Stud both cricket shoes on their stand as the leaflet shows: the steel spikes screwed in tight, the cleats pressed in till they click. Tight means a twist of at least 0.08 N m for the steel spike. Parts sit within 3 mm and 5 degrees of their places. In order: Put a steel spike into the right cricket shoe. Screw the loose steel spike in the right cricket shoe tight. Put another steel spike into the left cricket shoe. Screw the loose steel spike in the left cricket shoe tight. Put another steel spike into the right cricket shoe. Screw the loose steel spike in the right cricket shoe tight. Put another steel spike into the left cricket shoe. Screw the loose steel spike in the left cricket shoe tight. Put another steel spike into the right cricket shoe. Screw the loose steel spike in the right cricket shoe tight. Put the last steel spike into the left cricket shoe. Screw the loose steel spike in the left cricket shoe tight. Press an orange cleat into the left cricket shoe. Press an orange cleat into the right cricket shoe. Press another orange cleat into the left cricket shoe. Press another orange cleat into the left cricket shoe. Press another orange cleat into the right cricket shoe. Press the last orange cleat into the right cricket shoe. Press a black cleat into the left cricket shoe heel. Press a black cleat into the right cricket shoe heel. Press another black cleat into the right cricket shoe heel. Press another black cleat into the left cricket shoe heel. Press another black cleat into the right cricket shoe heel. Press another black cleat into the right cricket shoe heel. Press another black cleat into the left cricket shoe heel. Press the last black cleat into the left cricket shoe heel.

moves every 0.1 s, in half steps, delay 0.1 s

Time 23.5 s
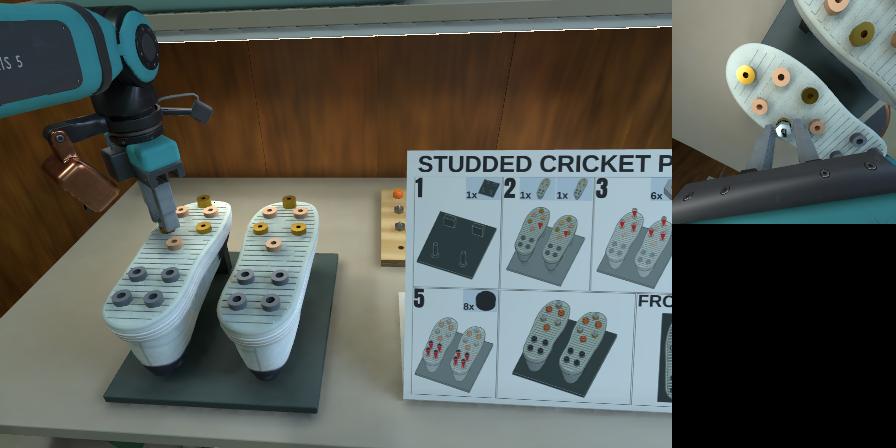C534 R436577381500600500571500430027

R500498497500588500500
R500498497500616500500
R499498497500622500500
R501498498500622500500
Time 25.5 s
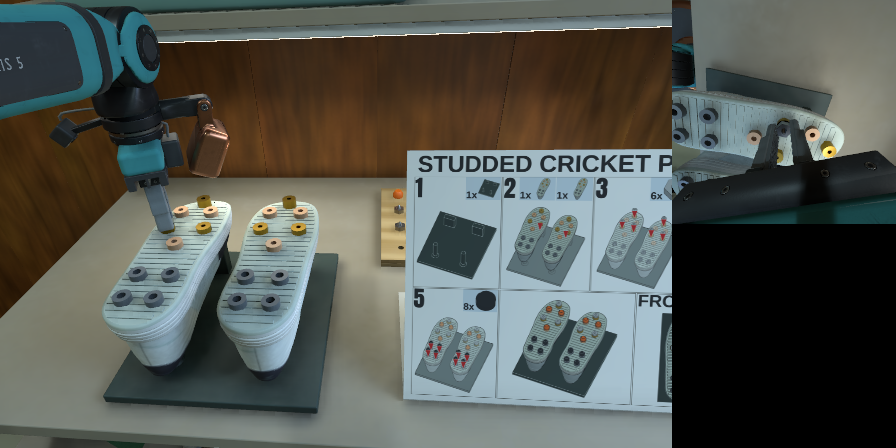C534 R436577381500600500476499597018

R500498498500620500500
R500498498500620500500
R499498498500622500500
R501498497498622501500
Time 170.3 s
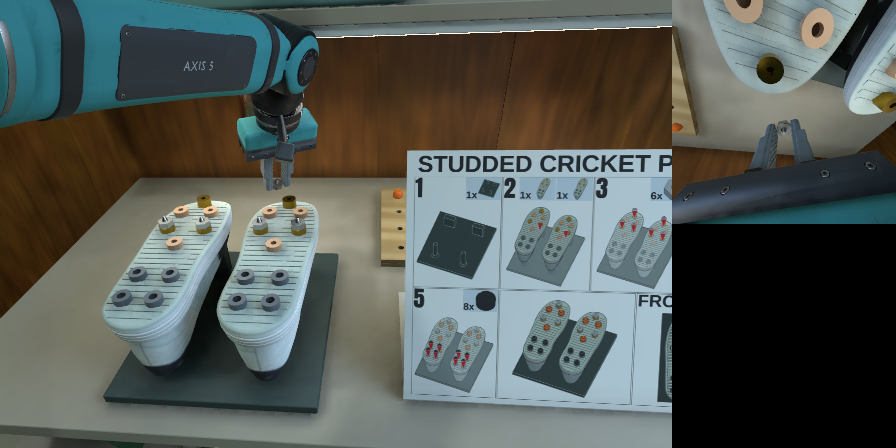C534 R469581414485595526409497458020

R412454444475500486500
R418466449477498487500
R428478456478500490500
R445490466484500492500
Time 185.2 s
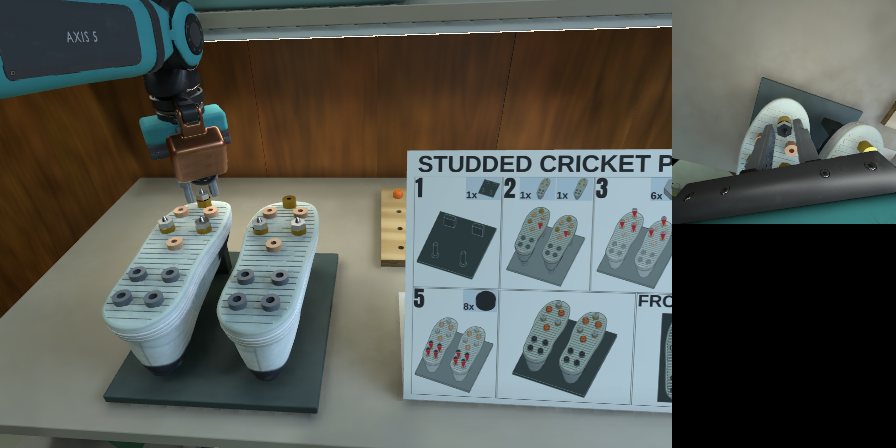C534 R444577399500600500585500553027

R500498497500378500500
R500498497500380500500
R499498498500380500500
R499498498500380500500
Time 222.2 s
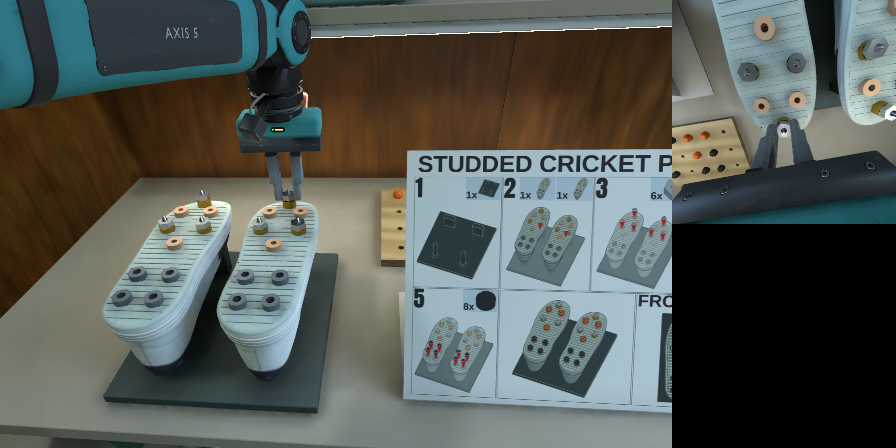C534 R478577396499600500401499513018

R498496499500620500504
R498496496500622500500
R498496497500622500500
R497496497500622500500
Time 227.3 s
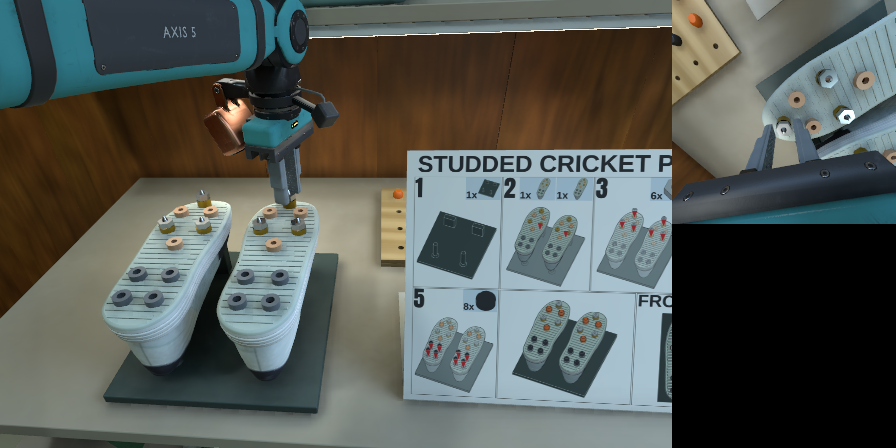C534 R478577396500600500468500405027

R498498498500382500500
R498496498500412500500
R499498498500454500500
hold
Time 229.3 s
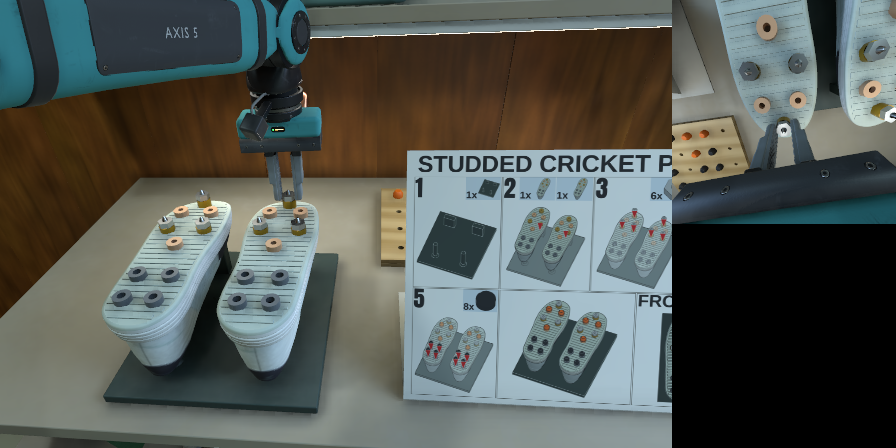C534 R478577396500600500401500511020

R497496497500614500500
R498496496500614500500
R497496497500608500500
R497496497500600500500
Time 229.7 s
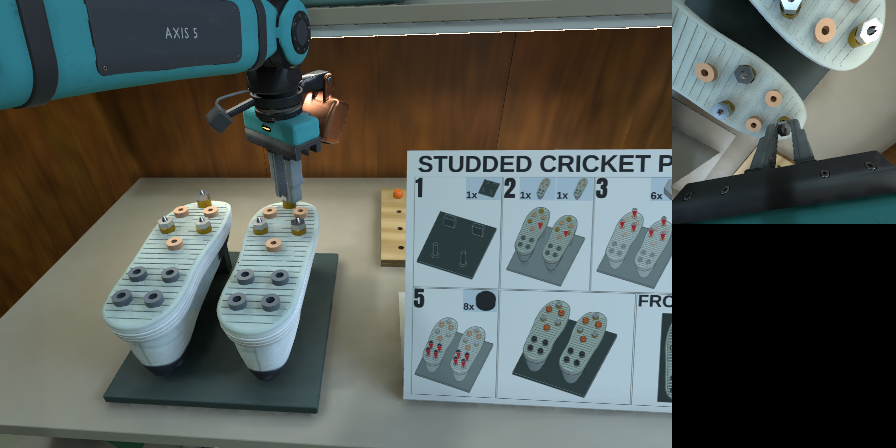C534 R478578396500600500435500576020

R497496498500588500500
R496496499500578500500
R498496498500564500500
R498496498500552500500
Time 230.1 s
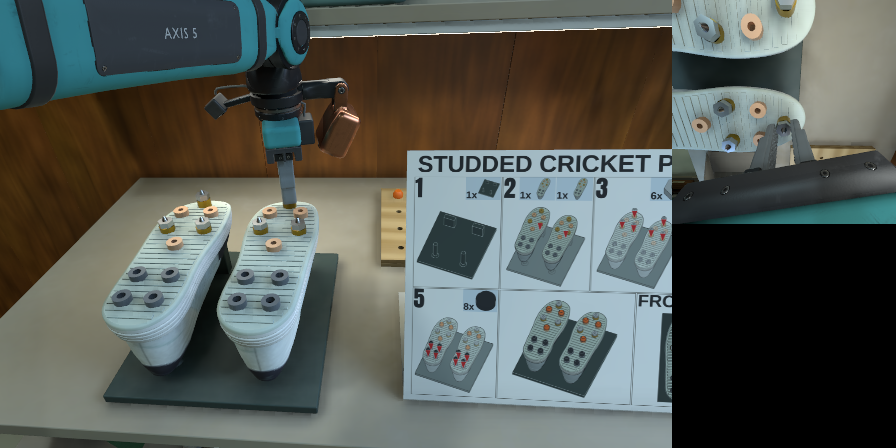C534 R478578396500600500491500600020

R498496498500538500500
R498496498500526500500
R498496498500514500500
hold
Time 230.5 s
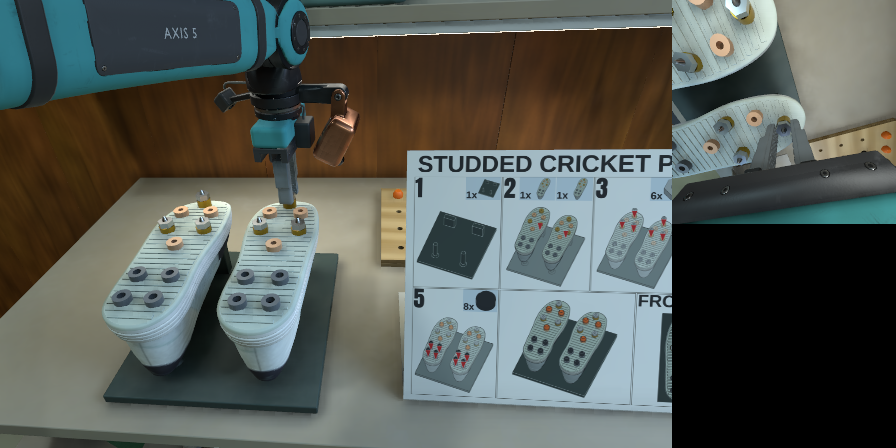C534 R478578396500600500519500598020

hold
hold
R498496498500470500510
R498496498500442500507
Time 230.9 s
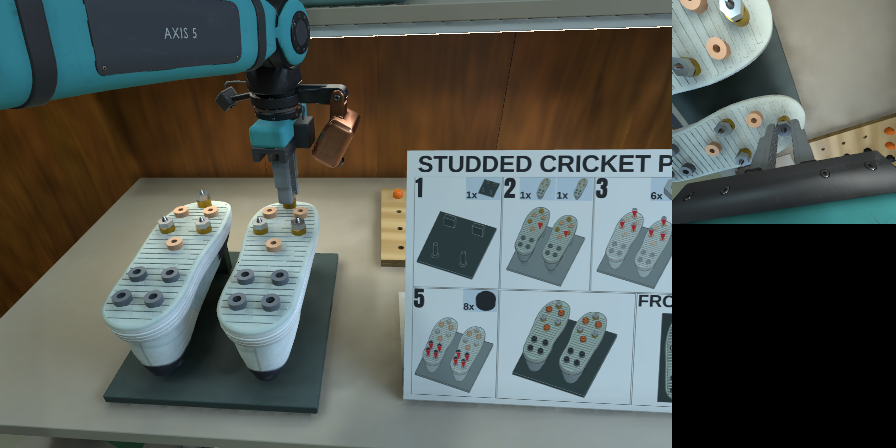C534 R478578396500600500522500598020

R498496498500424500500
R498498498500426500500
R498498498502450500500
R498498498502476500500
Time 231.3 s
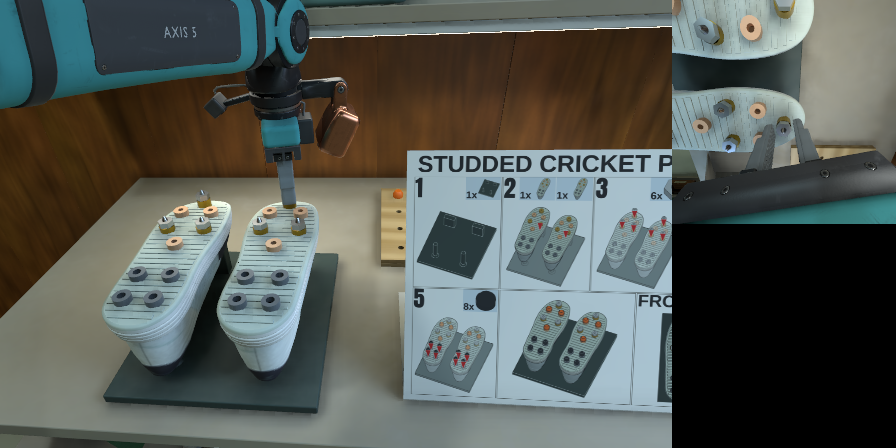C534 R478577396500600500480500598027

hold
R499498497500500500500
hold
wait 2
R499496497500506500485
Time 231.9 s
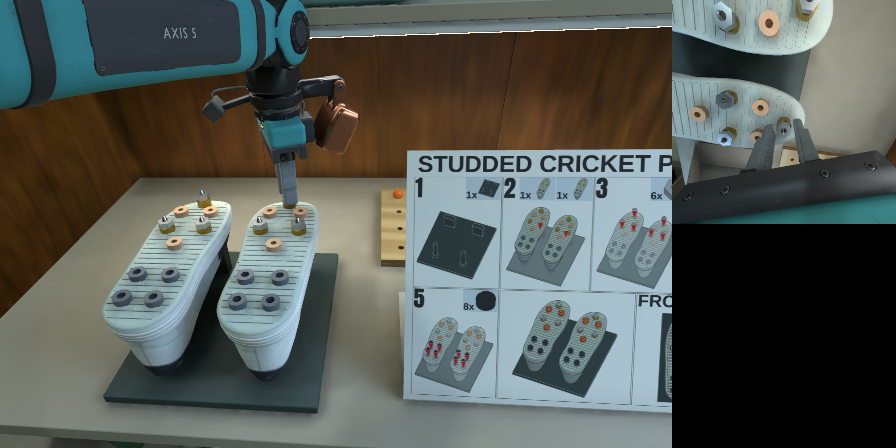C534 R478577396500600500470500595027

R499496497500516500500
R499498498500536500500
R501498498500556500500
R500498498500560500500
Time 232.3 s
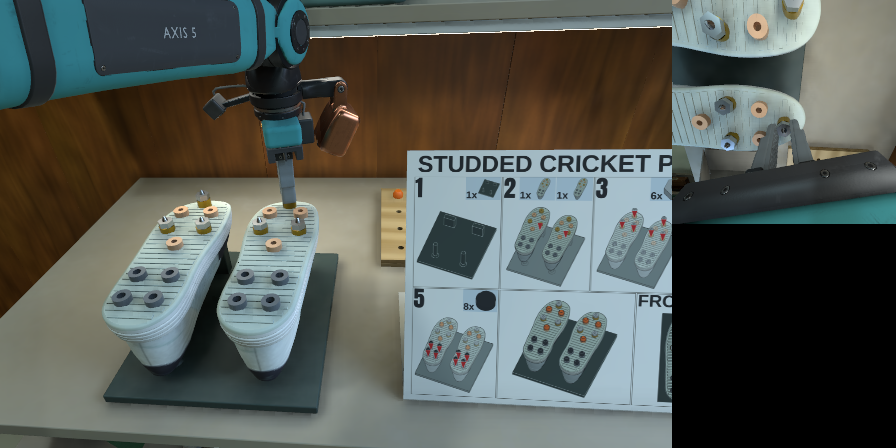C534 R478577396500600500485500599018

R500498498500554500493
R500498498500540500504
R500498498500528500500
hold
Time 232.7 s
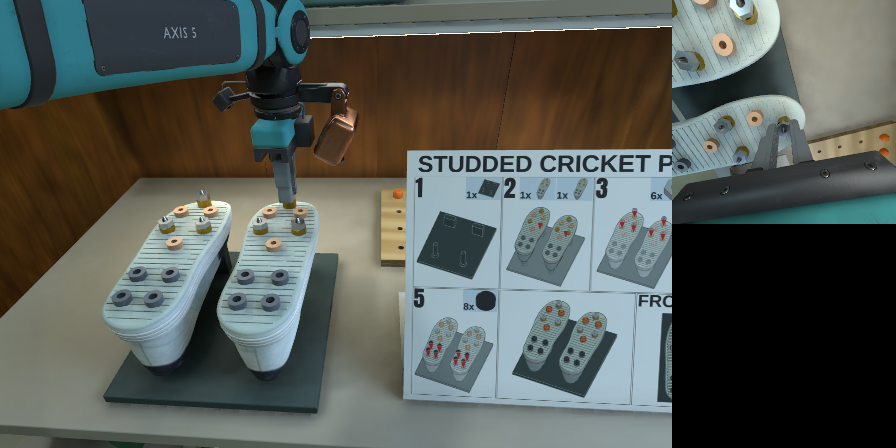C534 R478577396500600500517500599018

R500498498500506498500
hold
hold
hold
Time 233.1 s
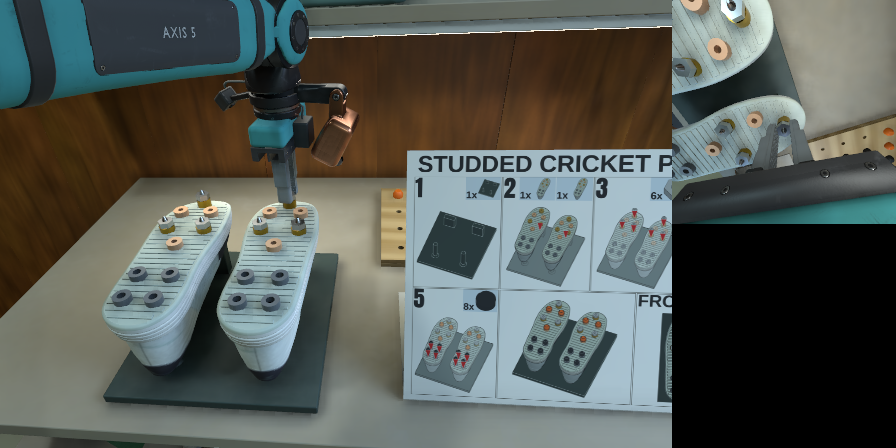C534 R478577396500600500521500598018

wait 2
R500496498500502500510
R500496498500502500509
R500494498
R498492498
R498484498
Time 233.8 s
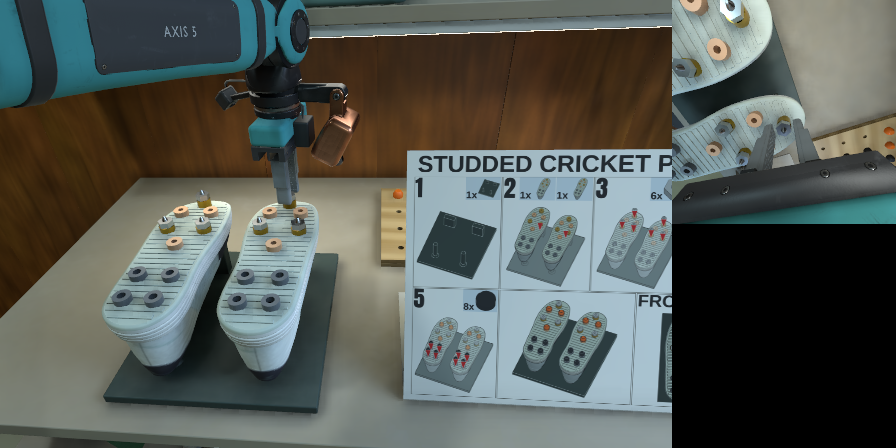C534 R478577396500600500522500598027

R500476498502498500505
R512470497
R526470496500496500500
R546480496500494500500
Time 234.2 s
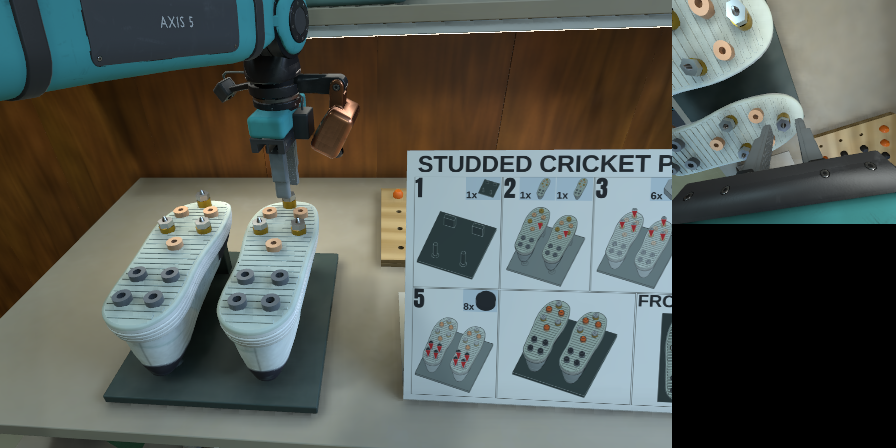C534 R479573396500600500521499598032

R563492497500490500500
R577516497500488500500
R587538499500486498500
R597554499500484498500
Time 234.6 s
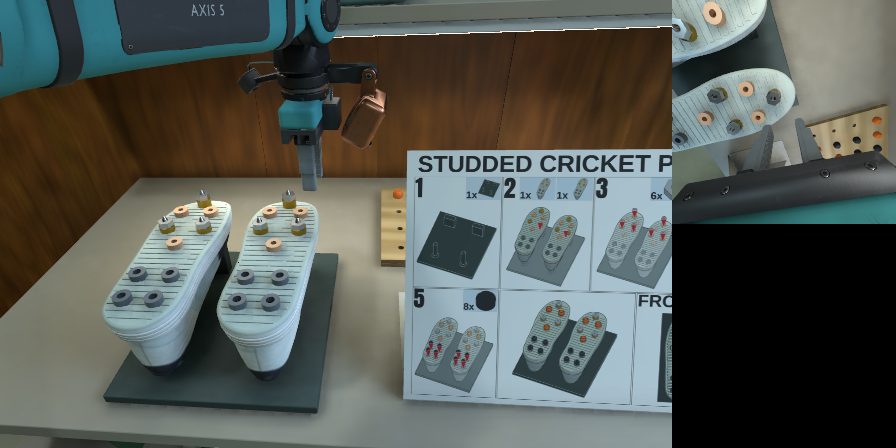C534 R490572396500600500516500599032

R603560498500484498500
R602562499500484498500
R602562502500482496500
R602560507498482496500
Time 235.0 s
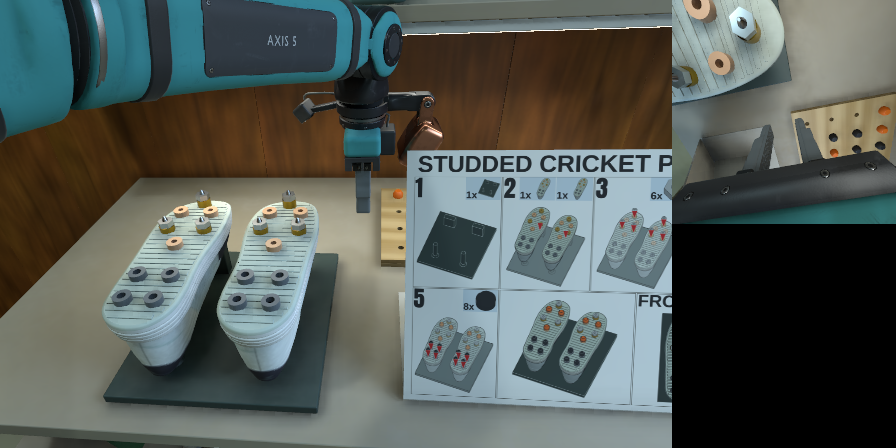C534 R509584396500600500505500600032

R604558512496482496500
R606554519492484498500
R605550526490484498500
R594542526490484499500
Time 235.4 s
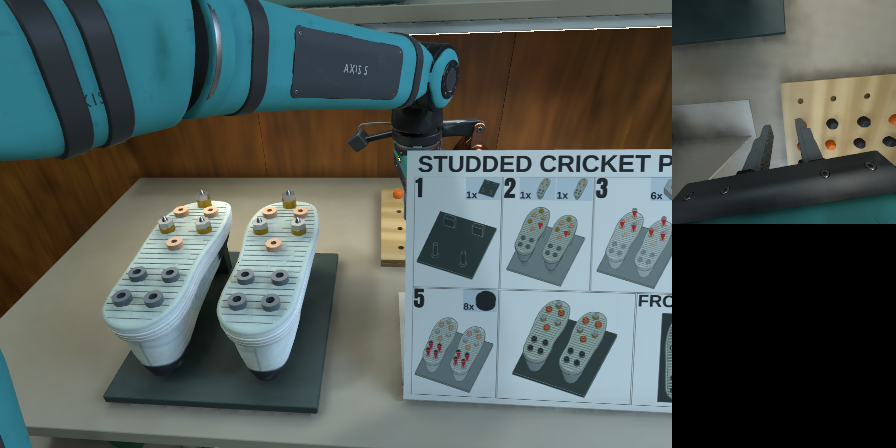C534 R529595399501600497493503600032

R582536524490486499500
R560524517492490499500
R541516512496494499500
R519506505
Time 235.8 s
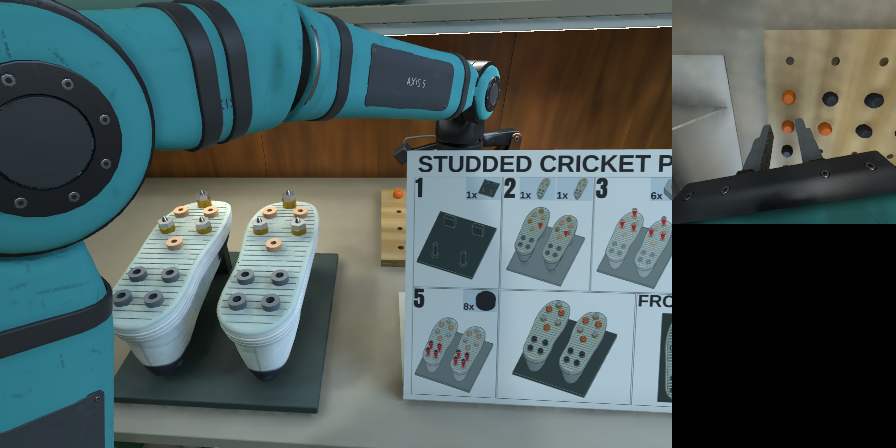C534 R545603404501600491484509598032

hold
R500498498
hold
hold
R498506498
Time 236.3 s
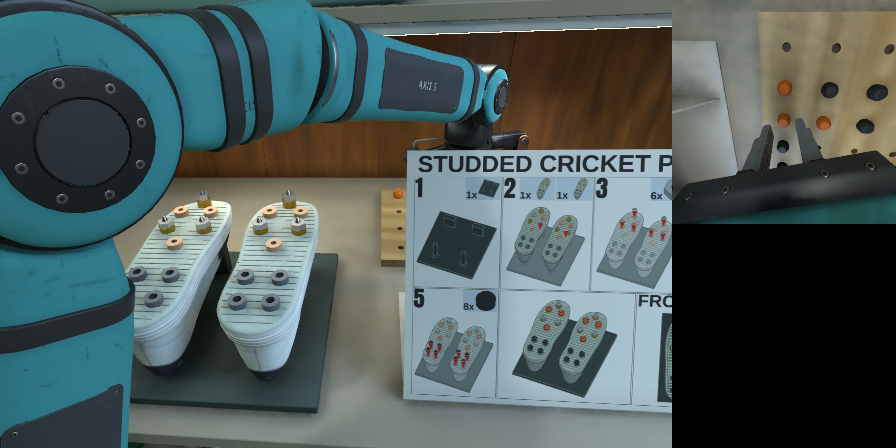C534 R548604405502600490483510598032

R499516496
R501522496498500500500
R501520496
R501516496
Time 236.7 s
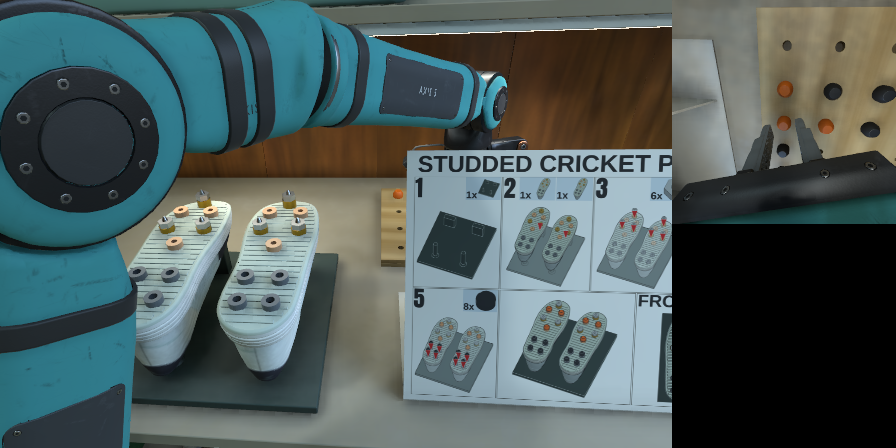C534 R548607404502599490483510598032

R499510496
hold
R498500498
hold
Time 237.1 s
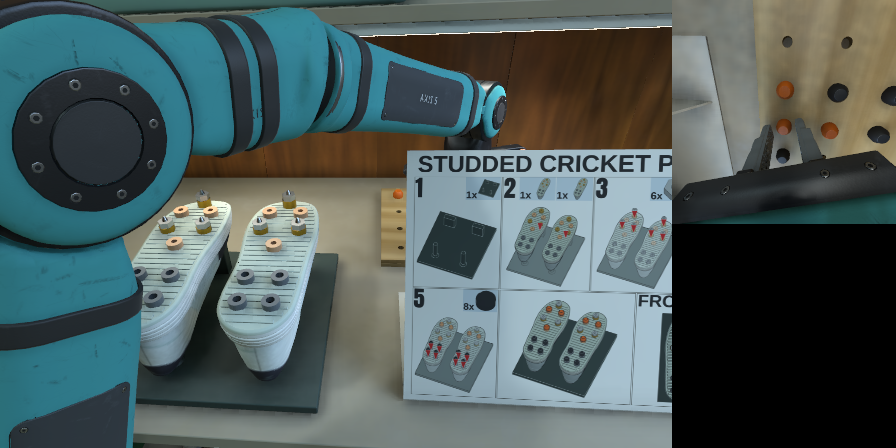C534 R549610404502599489483511598032

R498498498500500500478
hold
hold
hold
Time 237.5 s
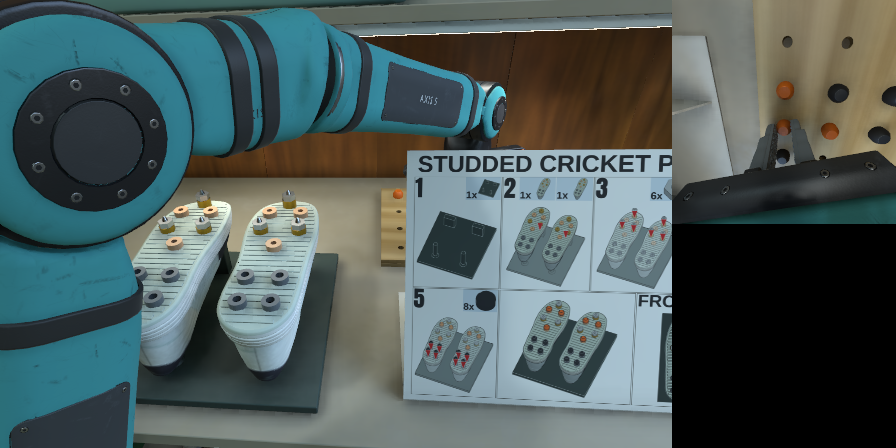C534 R549610404502599489483511598020

R498490498
R498476498
R498472498
hold
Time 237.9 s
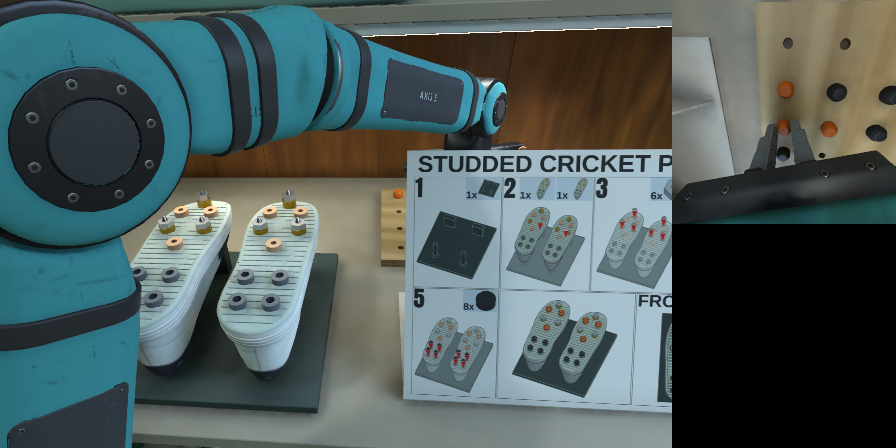C534 R548608404502599489483511598020

hold
hold
R491490494
R478480488502500498500
R455468478502498498500
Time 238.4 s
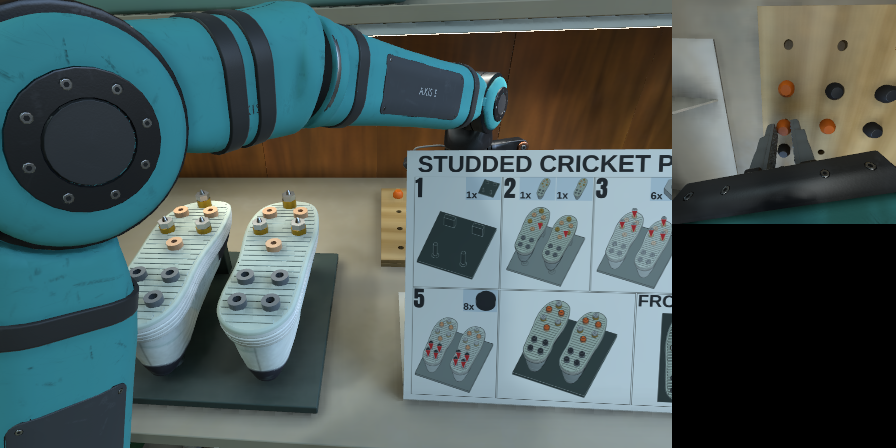C534 R548606404502599489483511598020

R434458468502498498500
R416450459
R404444456502500498500
R398442457
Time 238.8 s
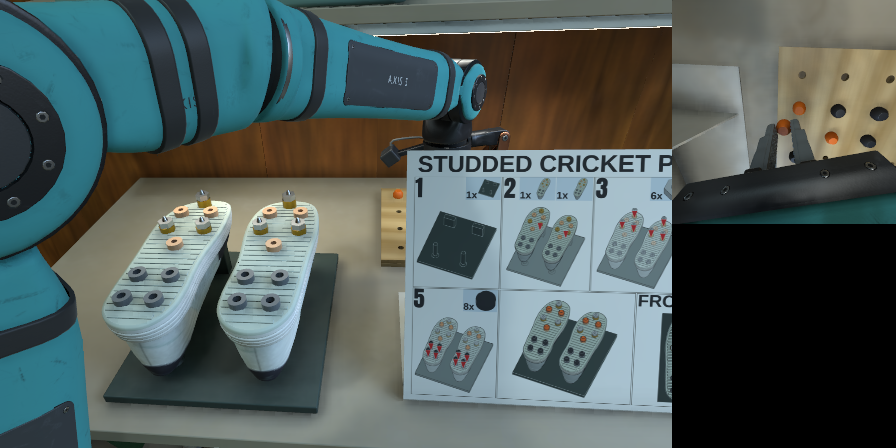C534 R537599399503600491482510598020

R397438461498498500500
R398434466
R398432467496498501500
R398432467
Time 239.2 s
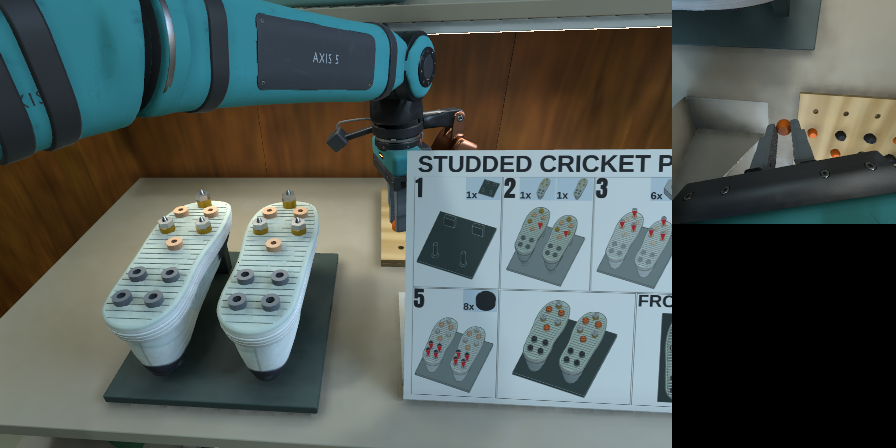C534 R518588392504599490482510598020

R399432465
R402432459498500502500
R403434453
R410448448
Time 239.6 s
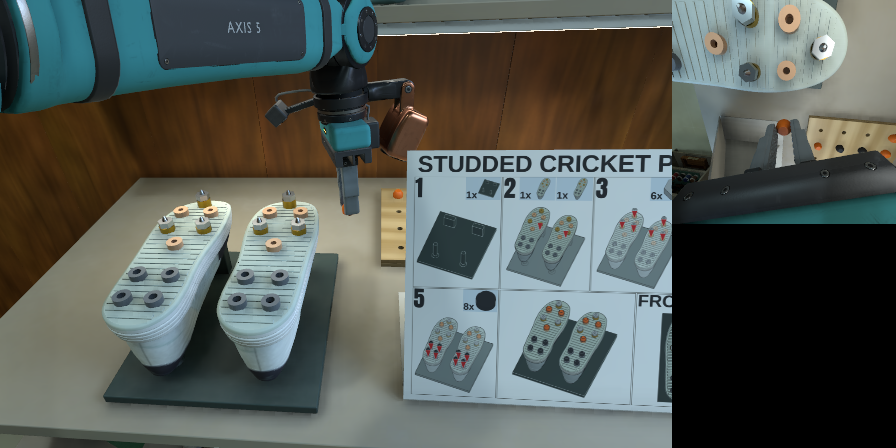C534 R499576385504599489481512598020

R419464444502502502500
R428486441
R435504445501502504500
R451514456501502504500
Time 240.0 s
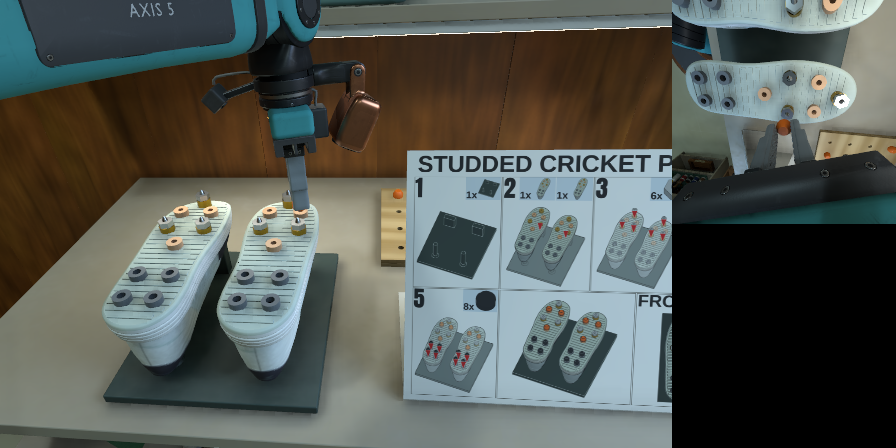C534 R483569375504599489482511598020

R467514470
R481508482
hold
R498498498
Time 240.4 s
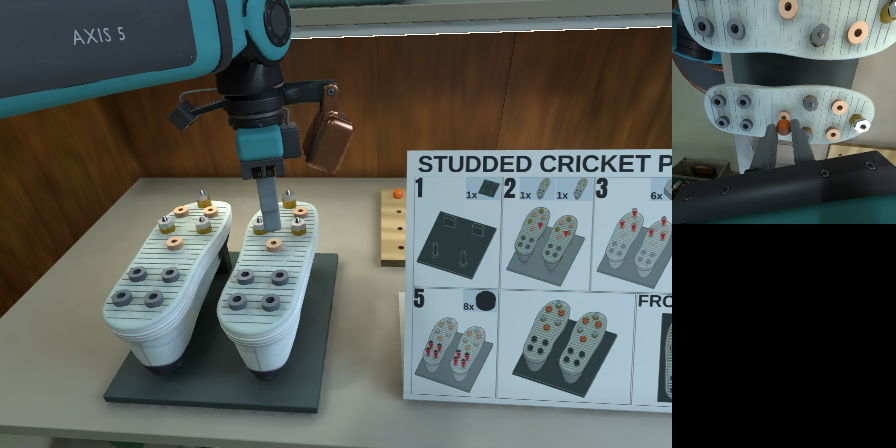C534 R476571368502599490483510598020

hold
hold
R501504496
R501512494
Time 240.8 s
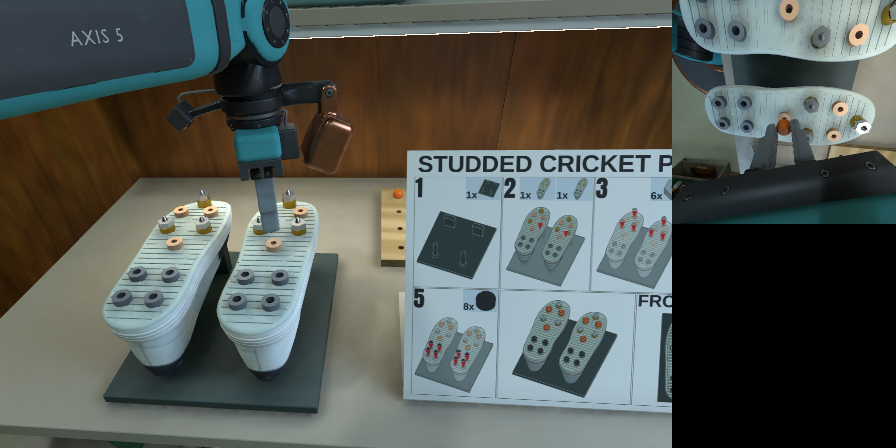C534 R476571368502599490483510598020

R501516496
R501516496
R500512498
R500510498
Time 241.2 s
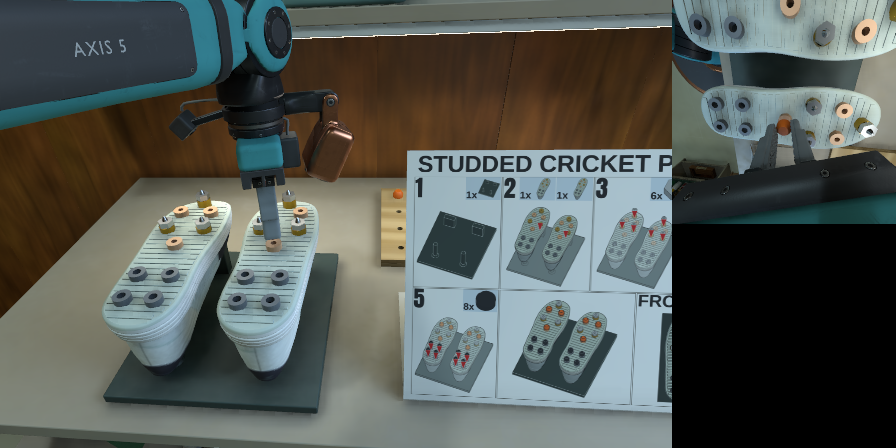C534 R476574368502599490483511598020

R498508498
R498508498
hold
R500502498
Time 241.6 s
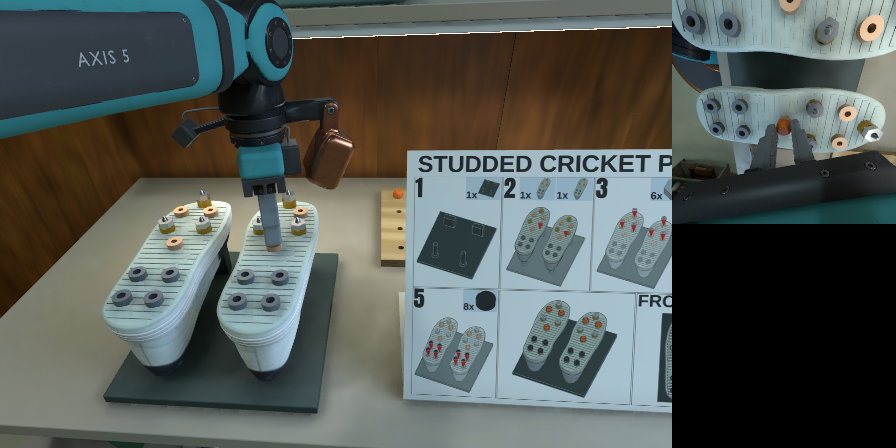C534 R476576368502599490483510598020

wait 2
R500506498
R500512498
R500518498
R500522498
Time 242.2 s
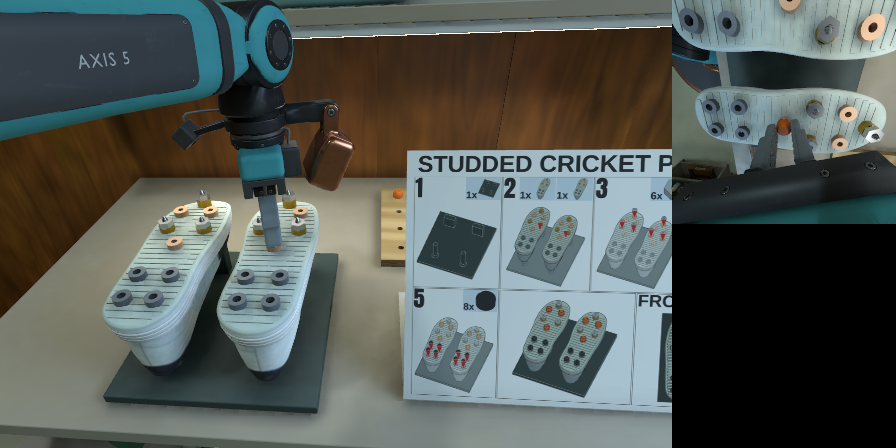C534 R476577368502599490483510598020

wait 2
R500512498
R500504498500500500504
R500498498
R500494498
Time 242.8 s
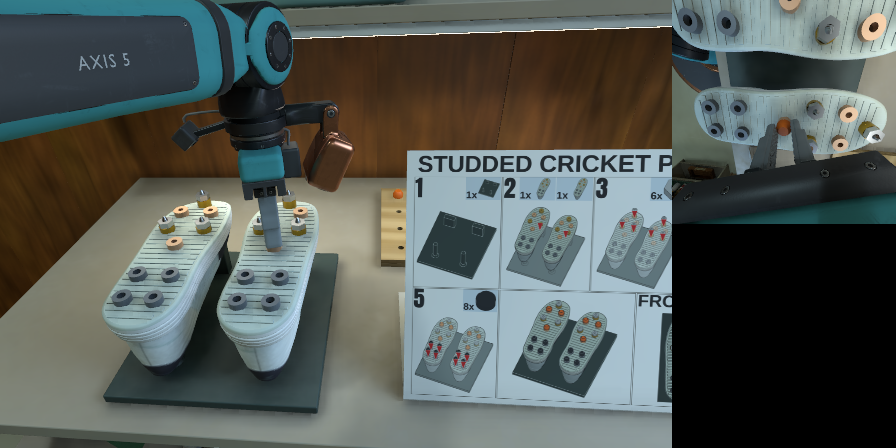C534 R476577368502599490483510598020

R500492498
hold
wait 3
R500492498500500500510
R500490498498500500506
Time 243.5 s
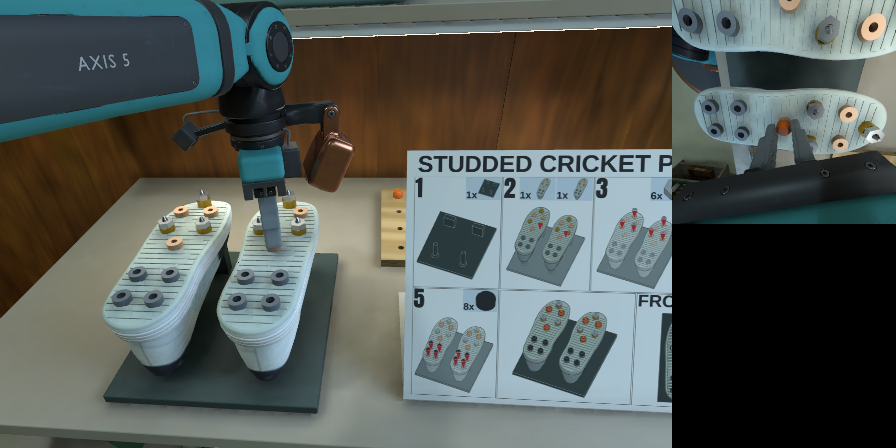C534 R476577368502600490483510598022

R500492500
R498494500
R498486500
R500476500502500500505
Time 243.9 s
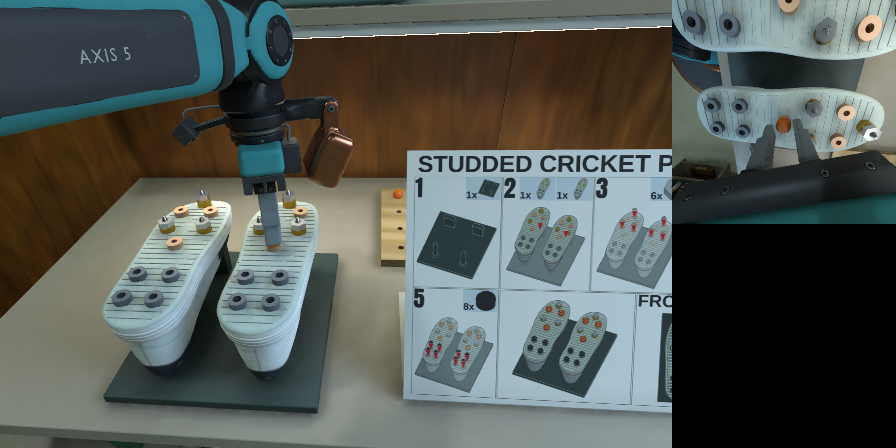C534 R476576368502599489483511598026

R508468510502498500500
R521464518500494500500
R535472531500490500500
R548482538500488500500
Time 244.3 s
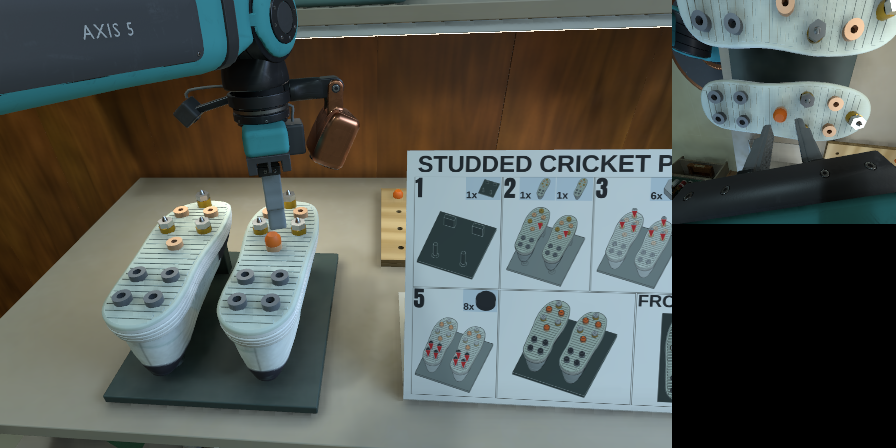C534 R478570371502599490480510598031

R564508546502484500500
R574528550502480500500
R585548555502478501500
R588556554504478501500
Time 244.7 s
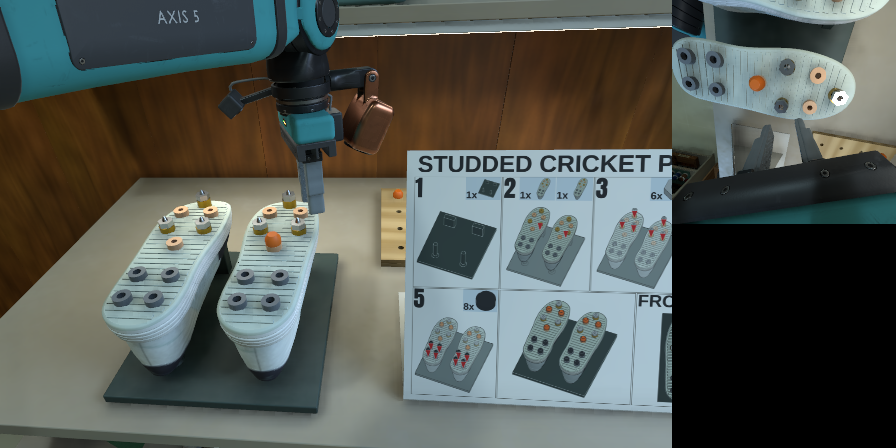C534 R491572380502600491469509595031

R592562553504478501500
R591562548504478501500
R591564548504478500500
R590566547504478500500
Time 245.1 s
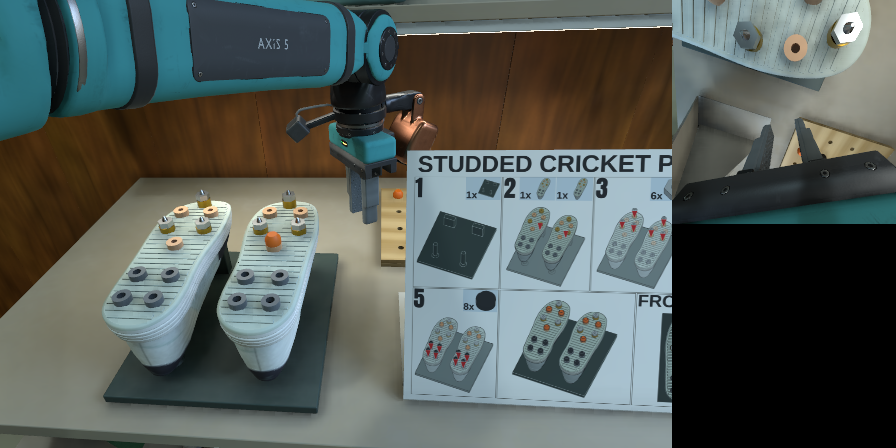C534 R508584390502600493456507589031

R590564547504478500500
R591564547504478500500
R581558543506480499500
R571548538506482499500
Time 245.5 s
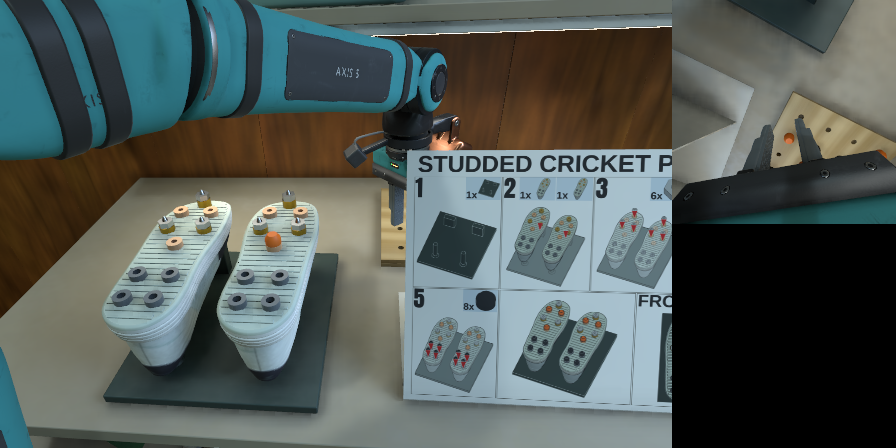C534 R526597400501600495443505582031

R552534527503486500500
R535522519501490498500
R518510509
R506502502
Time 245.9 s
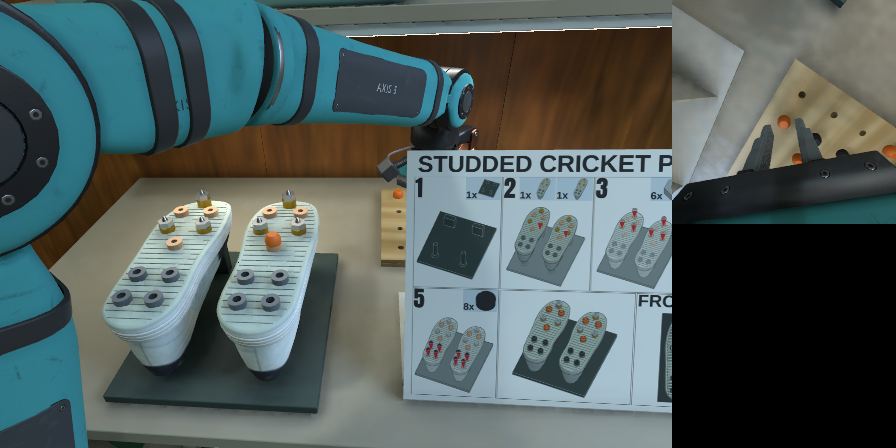C534 R535604405502600497436504577031

hold
hold
R498508499
R500518497
R500522497
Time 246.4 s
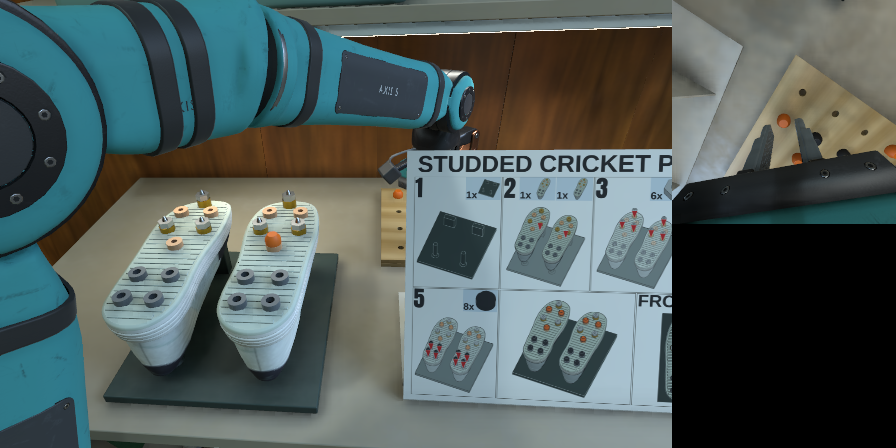C534 R536605406502600497436504577031

R500520497
R498514496
R497510497
R498504499
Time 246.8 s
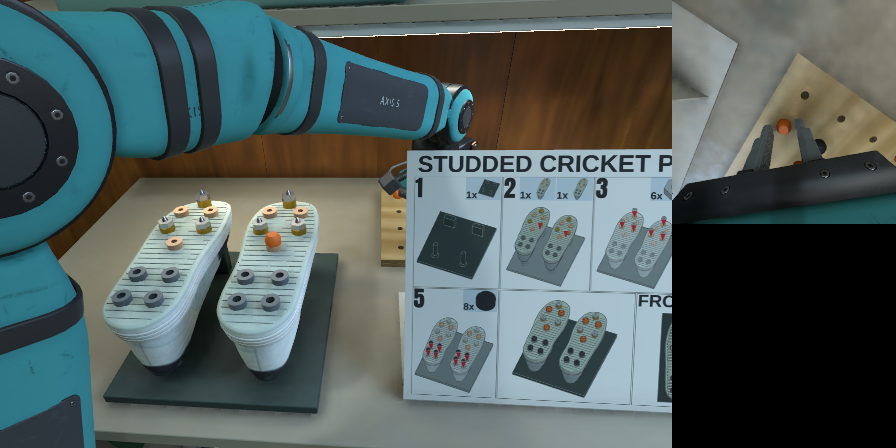C534 R536610405502600497436504577031

R498502499
hold
R500498497502500501478
hold
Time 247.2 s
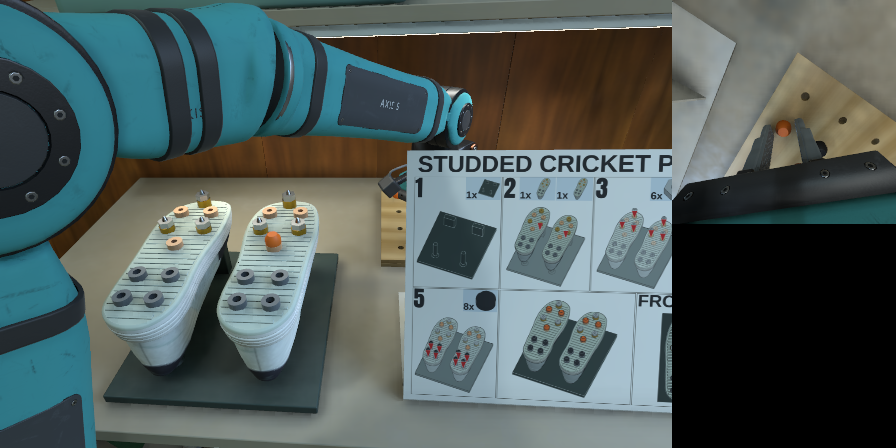C534 R536610405502600497436504577029

hold
hold
R497490497
R497476497
R498472499
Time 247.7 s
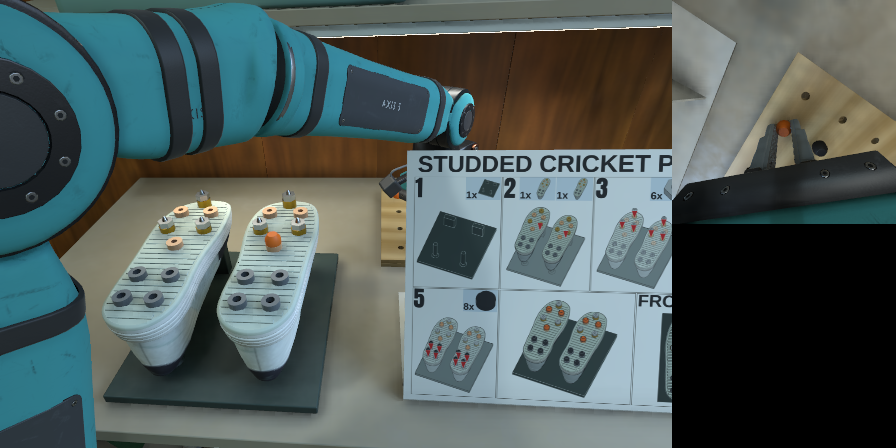C534 R536610405502600498436503577020

R500480497
hold
hold
hold
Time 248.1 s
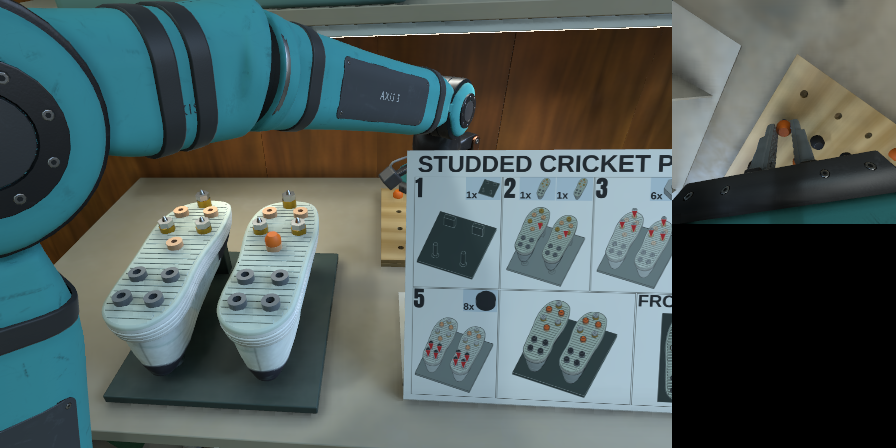C534 R536607405502600498436503577020

R488490495
R476480491
R454462480
R435446472
R417432465
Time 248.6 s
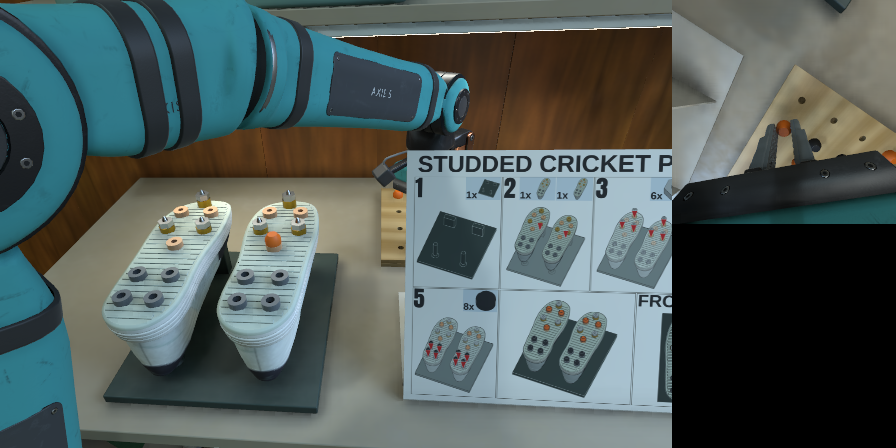C534 R532604404502600498436503577020

R408426460
R404424459502500501500
R402424458
R401424459
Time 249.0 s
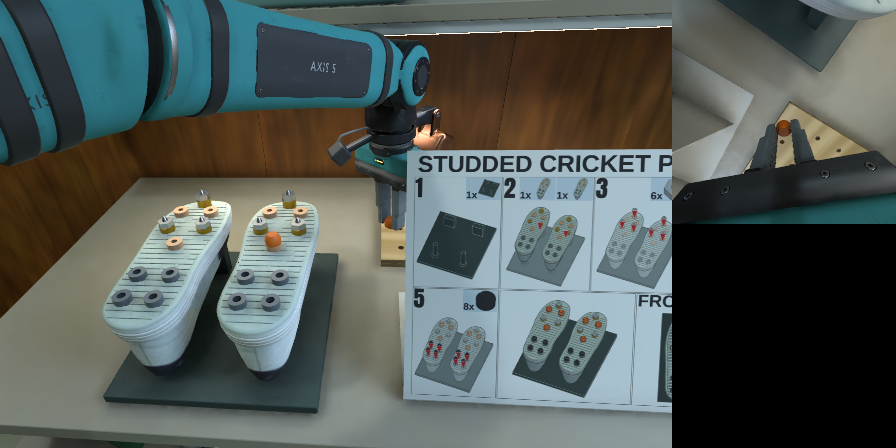C534 R516591397502600498436503577020

R401426459500500503500
R397430458
R394436459
R388446459
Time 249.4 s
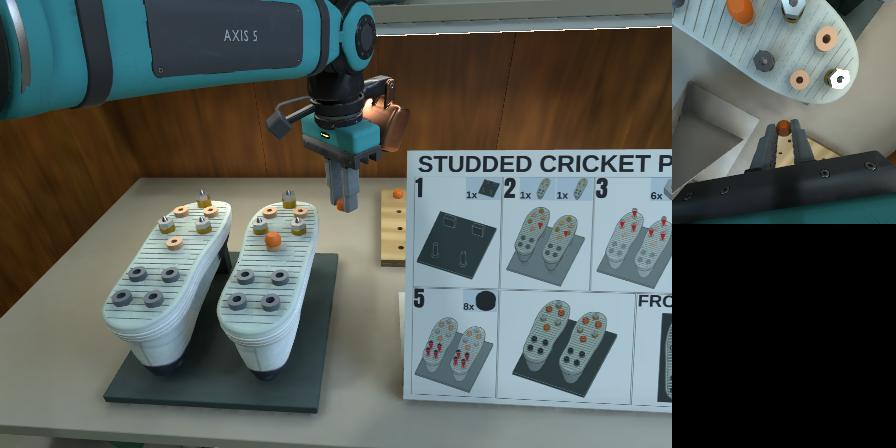C534 R497577389502600499436502577020

R386458459
R381472458500500503500
R380484460
R377496460
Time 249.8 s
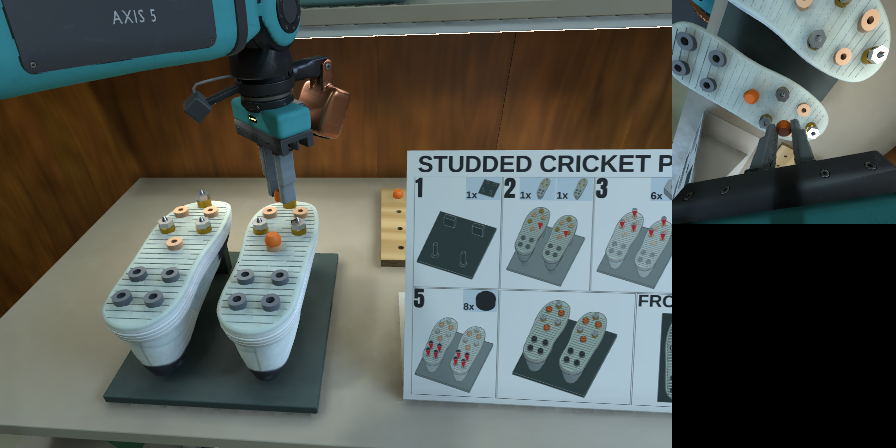C534 R475569382502600499436502577020

R380506460502500501500
R389512462
R403514466502500504500
R427514475
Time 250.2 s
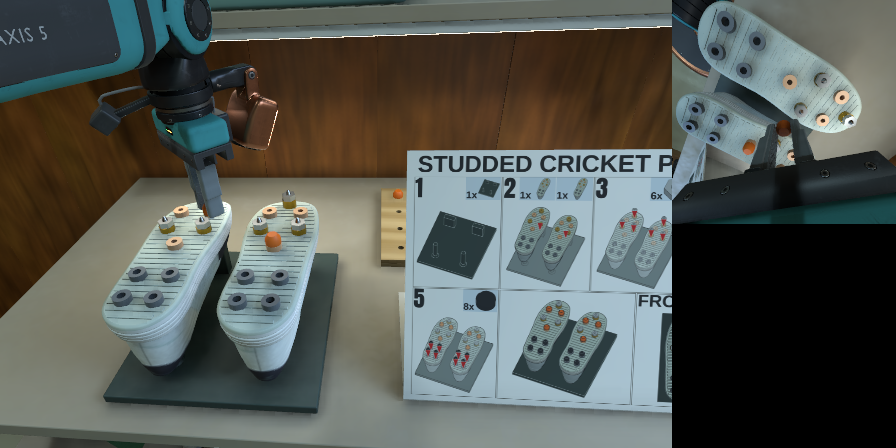C534 R453570375502600500436501577020

R452510483
R475504492
hold
hold
